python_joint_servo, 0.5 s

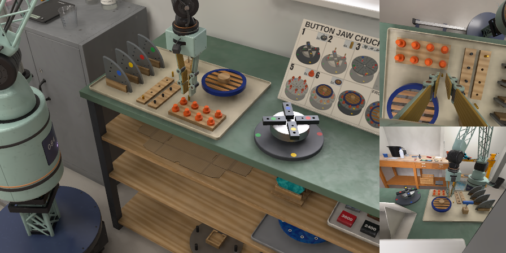R joints -12 30 121 0 29 -48, 650 133 60, 0 0 -100, -86 51 0, 20. Torso joints 57. Base. Camera 778 -1314 1025, -7 78 -62, 100 6 -4
arm.servo_j([-0.209, 0.524, 2.103, 0.008, 0.514, -0.839])
arm.gripper.move(0.020)
torso.move(0.057)
base.move(0.000, 0.000, 0.000)

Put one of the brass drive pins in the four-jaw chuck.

arm.servo_j([-0.208, 0.542, 2.110, 0.008, 0.489, -0.840])
